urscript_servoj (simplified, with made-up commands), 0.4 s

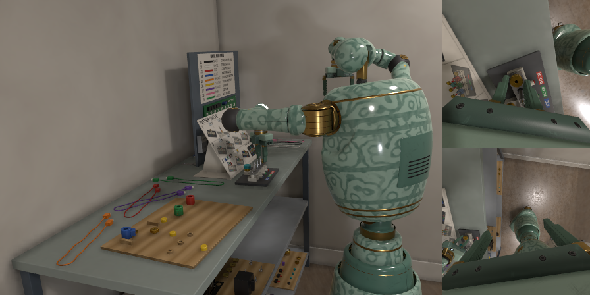R joints 139 50 -95 107 -108 135 -135, 408 -236 332, 0 0 -100, -57 -82 0, 110. L joints 98 34 -94 98 120 -102 9, 509 149 66, 0 -1 -100, -100 -6 0, 31. Torso joints 287. Base. Camera -852 1181 537, 83 -50 -23, -53 -85 -6
right: servoj([2.4203, 0.8740, -1.6514, 1.8700, -1.8845, 2.3545, -2.3525])
right: rq_move(0)
left: servoj([1.7138, 0.6020, -1.6369, 1.7050, 2.1015, -1.7889, 0.1550])
left: rq_move(183)
set_torso([0.287])
set_base([0.000, 0.000, 0.0000])

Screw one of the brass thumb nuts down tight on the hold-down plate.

right: servoj([2.4202, 0.8744, -1.6518, 1.8698, -1.8848, 2.3546, -2.3533])
left: servoj([1.8167, 0.5896, -1.7764, 1.7074, 2.1158, -1.6607, 0.9903])
set_base([0.000, 0.000, -0.0005])
